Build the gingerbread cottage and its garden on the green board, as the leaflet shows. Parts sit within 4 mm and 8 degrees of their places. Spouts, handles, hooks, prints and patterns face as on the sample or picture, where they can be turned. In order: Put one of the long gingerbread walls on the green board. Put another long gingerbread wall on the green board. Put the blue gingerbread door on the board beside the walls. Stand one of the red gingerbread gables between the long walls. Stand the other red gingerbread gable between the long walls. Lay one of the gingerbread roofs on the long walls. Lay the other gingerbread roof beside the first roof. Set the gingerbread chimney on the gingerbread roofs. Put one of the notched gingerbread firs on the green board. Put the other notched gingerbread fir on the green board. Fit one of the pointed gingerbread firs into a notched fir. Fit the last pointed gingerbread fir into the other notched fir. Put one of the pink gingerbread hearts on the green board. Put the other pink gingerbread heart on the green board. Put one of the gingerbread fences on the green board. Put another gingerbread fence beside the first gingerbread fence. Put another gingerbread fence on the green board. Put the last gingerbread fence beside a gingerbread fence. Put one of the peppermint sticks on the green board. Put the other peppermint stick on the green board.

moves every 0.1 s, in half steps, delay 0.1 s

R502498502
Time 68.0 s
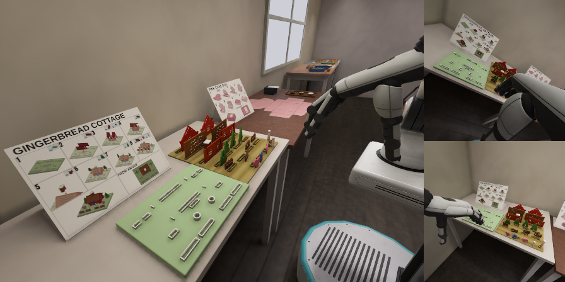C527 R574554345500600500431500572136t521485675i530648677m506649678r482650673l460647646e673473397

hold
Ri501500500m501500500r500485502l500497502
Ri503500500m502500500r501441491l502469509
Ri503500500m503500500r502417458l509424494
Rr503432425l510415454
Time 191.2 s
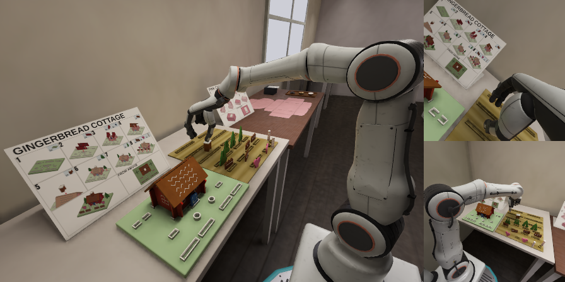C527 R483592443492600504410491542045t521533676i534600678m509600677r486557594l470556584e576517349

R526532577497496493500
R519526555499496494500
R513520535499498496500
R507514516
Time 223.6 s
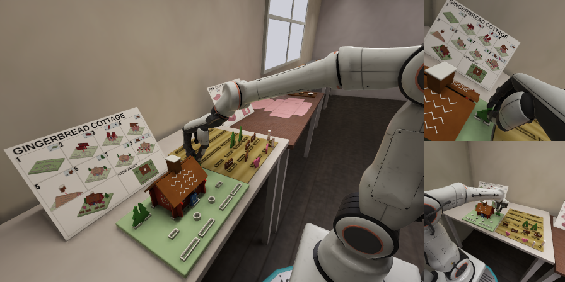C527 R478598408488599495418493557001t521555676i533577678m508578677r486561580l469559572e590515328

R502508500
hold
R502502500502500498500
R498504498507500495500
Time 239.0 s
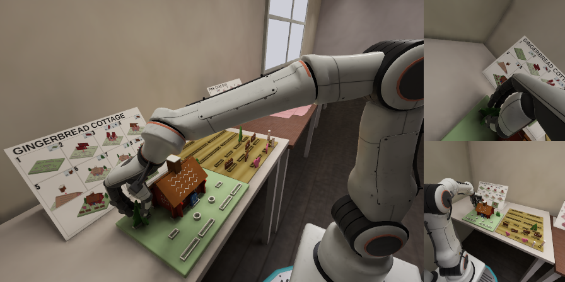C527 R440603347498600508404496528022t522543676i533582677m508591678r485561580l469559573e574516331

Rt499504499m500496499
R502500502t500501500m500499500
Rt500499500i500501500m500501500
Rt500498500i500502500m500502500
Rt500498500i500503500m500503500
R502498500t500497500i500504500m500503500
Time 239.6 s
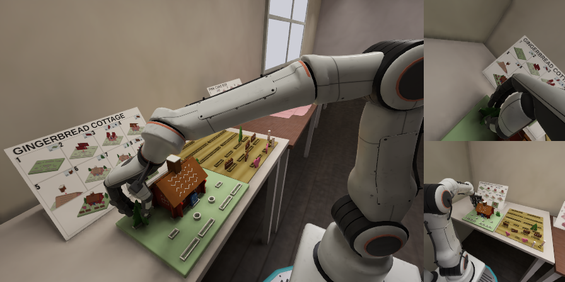C527 R440603348499600508404496528027t522540676i533584677m508593678r485561580l469559573e574516331

Rt500493500i500512501m500507500r500497504l501498503
Ri500512501m500504500r501496505l500498504
Rt499497500i500509501r500498509l501497508
Rr500499507l500499505
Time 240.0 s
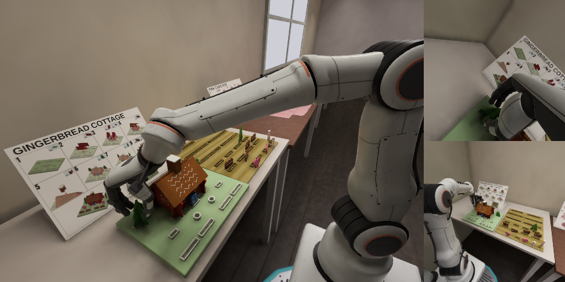C527 R440603348498600508404496528042t522534676i533596678m508598678r486557586l469557577e574516331

Ri500502500r500499505l501500503
Rr500500503l501500502
Rr500500503l501500502
Rr500500503l500500502
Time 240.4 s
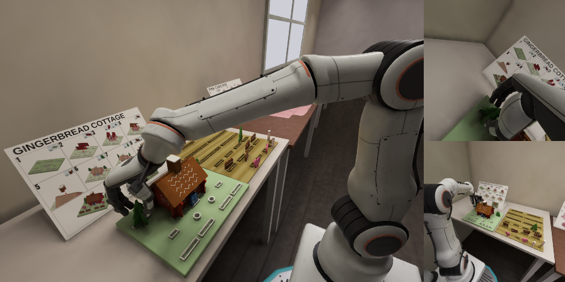C527 R440603348498600508404496528042t521534676i533598678m508598678r486557592l470556582e574516331

Rr500500502l500500502
hold
R502496500l501499501
R502480500l501499501
R502460500
R502434500
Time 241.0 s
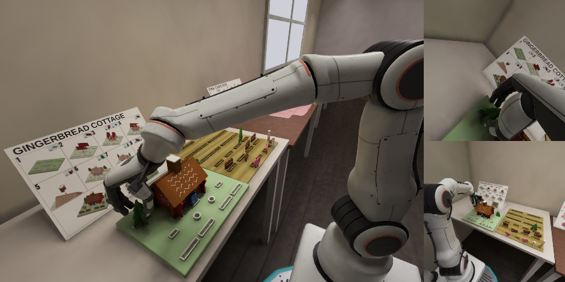C527 R440600348498600508404496528042t521534676i533598678m508598678r486557594l470555584e575516331

R503418503
R508402510500504500500
R516400522500508500500
R528410539500516500500
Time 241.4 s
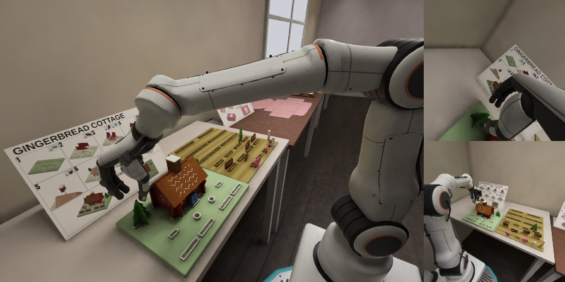C527 R441582349498600508405496530042t521534676i533598678m508598678r486557594l470555584e579515330

R541424558500524500500t500498500i500502500m501502500
R552444573500530500500
R560464581500534500500m500502500
R563482585500536500500
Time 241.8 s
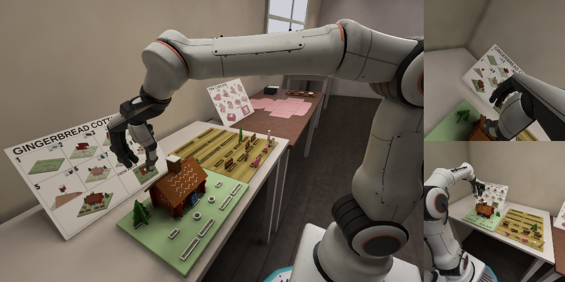C527 R450568362499600507412495547046t521533676i533600678m509600678r486557594l470555584e585515330

R563496587500538500500
R563508589500538498500
R565512590500538498500
R565518588502538498500
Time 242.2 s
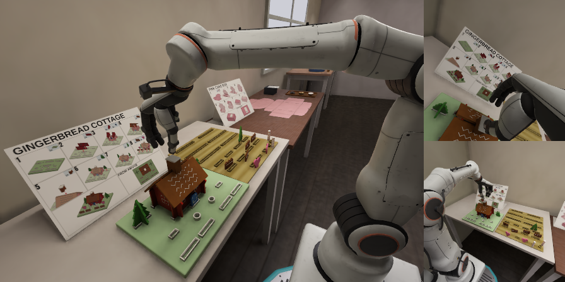C527 R461567378499600506426495567046t521533676i533600678m509601678r486557594l470555584e589514329

R565518588502538498500
R562518585502536500500
R563518587502536500500
R565518590502538498500
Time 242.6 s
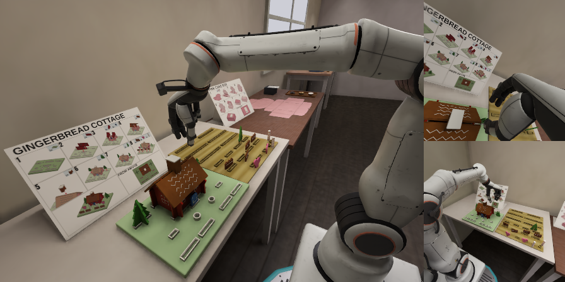C527 R476571399500600505451495587046t521533676i533600678m509601678r486557594l470555584e592515328

R563518587500538498500
R563520587500538498500
R563520587502538498500
R563518587502538498500
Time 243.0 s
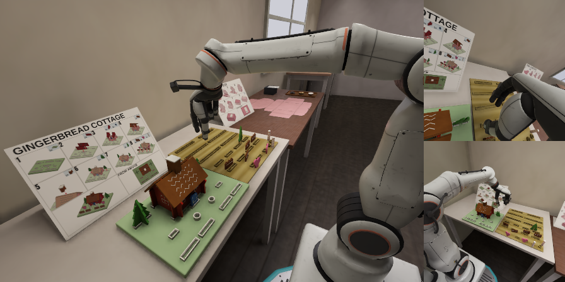C527 R490574418501600504477496597046t521533676i533600678m509601678r486557594l470555584e589514330

R563518587502536498500
R563518587502536500500
R563518587502538500500
R563518587502538498500
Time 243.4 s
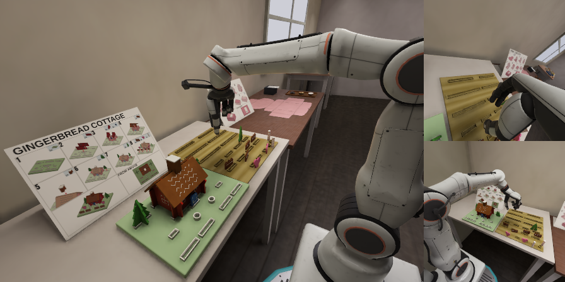C527 R503578437501600503504497600046t521533676i533600678m509601678r486557594l470555584e583515334

R565520588500538498500
R563520587500538500500
R563520587502538500500
R563522587502536498500
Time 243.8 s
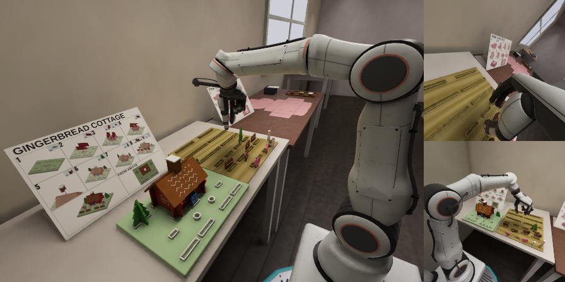C527 R516582456501600502532498595046t521533676i533600678m509601678r486557594l470555584e577517344

R563524585502536498500
R557524578502534498500
R551524568500530498500
R536520551500522498500
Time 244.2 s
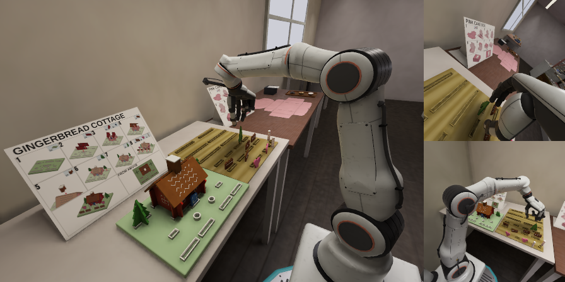C527 R529587473501600501555498583046t521533676i533600678m509601678r486557594l470555584e571521357

R524518532502514500500
R513510515
R507506506502502498500
R502502500
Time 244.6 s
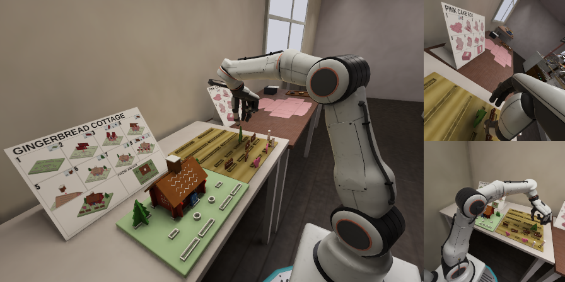C527 R534590480501600501563498578046t521533676i533600678m509601678r486557594l470555584e569523362

hold
hold
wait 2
R501500496
R499500496
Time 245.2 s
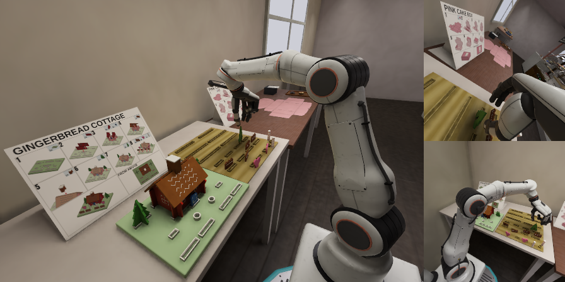C527 R534590480502600502563497578046t521533676i533600678m509601678r486557594l470555584e569523361

hold
hold
hold
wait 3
R502514498500502500500
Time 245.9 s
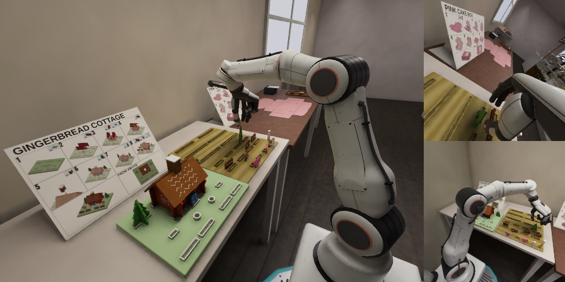C527 R533591480502600502563497578046t521533676i533600678m509601678r486557594l470555584e569523361

R504532499
R502550498
R502554498
R500546498
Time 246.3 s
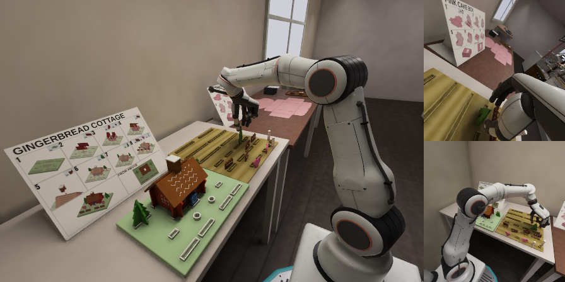C527 R534600480502600502563498577046t521533676i533600678m509601678r486557594l470555584e569523362

R502530498t500502500i500498500m500497500
R502514498t500508500i500493500m500492500
R502506498t500511500i500489500m500489500
Rt500502500i500499500m500499500r500500499
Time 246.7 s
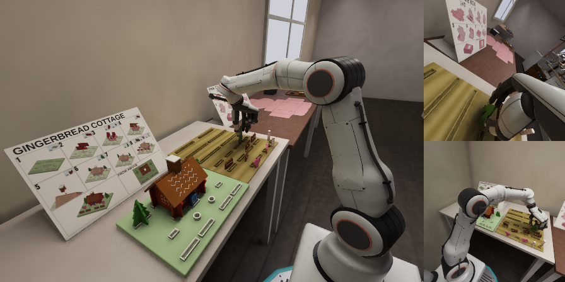C527 R534605480502600502563498577036t521538676i533595678m509595678r486557594l470555584e568524363

R500500498t500498500i500500501m500499500r500501500
Rt500499500i500499500m500499500
Rt501505499i500496499m500495499r500500499l500500499
Rt500501501i500497500m500498500r500499500l500500501
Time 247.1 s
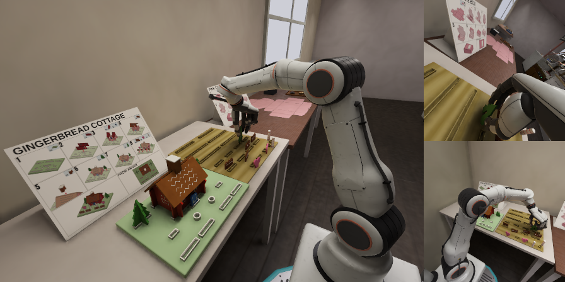C527 R534605480502600502563498577030t521540676i534592678m509591678r486557594l470555584e568524363

Rt500503500i500497500m500498500l500500501
R500494498t500501500i500499500l501500500
R500482498t501506498i500498499m500498499r500501497l500501497
R499468496t501508498i499497499m500497499r500500496l501500496
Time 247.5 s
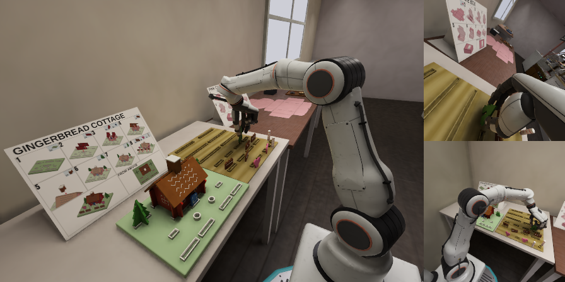C527 R533604480502600502563498577027t521541676i534591678m509589678r486557593l470555584e568524363

R490460481502492500500i499496499r500500496l501501496
R475462464500480500500t501507498i499494498m500497499r500500496l501501496
R464466449500472500500i499493498r500500496l501501496
R457472442500468502500t501506499r500501496l500501497
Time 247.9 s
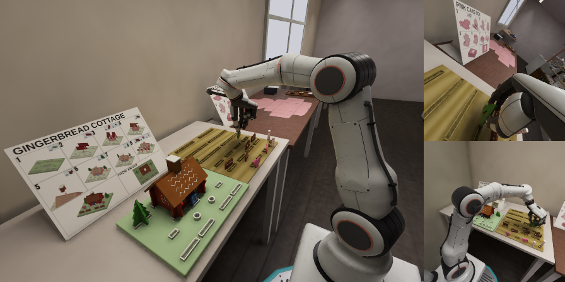C527 R529596473502600502553497585024t521543675i534591678m509585676r486557587l470557578e571520356

R456476437500466502500m500499500r500501496l500501497
R454476437500464500500r500501496l500501497
R454478439500464500500t502507499r499501496l500501497
R454480439498466502500
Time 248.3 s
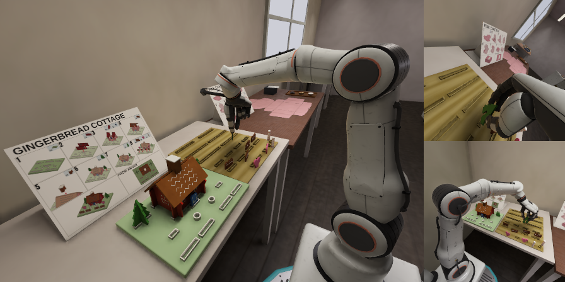C527 R518592460501600504529496596023t521543676i534591678m509584676r486558582l470558574e577517344

R456482437498466502500i499493499m500499500r499502498l500501498
R454482437500464502500
R456482439500464502500t501508498i499492498m500499500r500502499
R454480439498464502500
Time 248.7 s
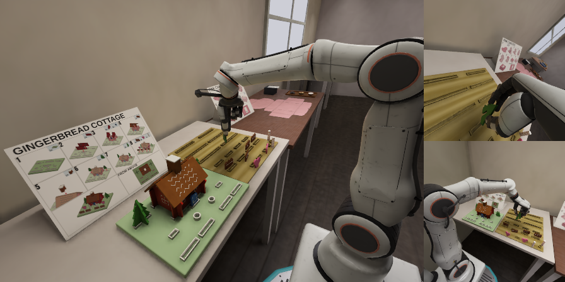C527 R508588446501600504502496600023t521543676i534591678m509583676r486560580l469559573e583515336

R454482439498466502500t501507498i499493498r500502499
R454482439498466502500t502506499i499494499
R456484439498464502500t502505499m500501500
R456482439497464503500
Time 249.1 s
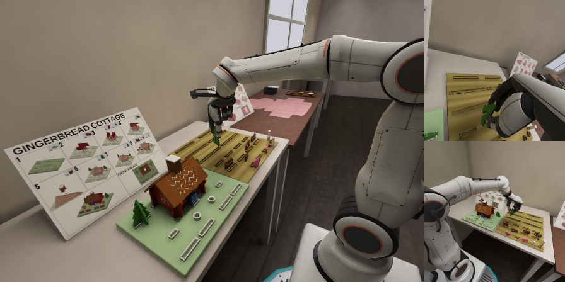C527 R499585435500600504479497598023t521543676i534591679m509583676r486561580l469559572e586515332

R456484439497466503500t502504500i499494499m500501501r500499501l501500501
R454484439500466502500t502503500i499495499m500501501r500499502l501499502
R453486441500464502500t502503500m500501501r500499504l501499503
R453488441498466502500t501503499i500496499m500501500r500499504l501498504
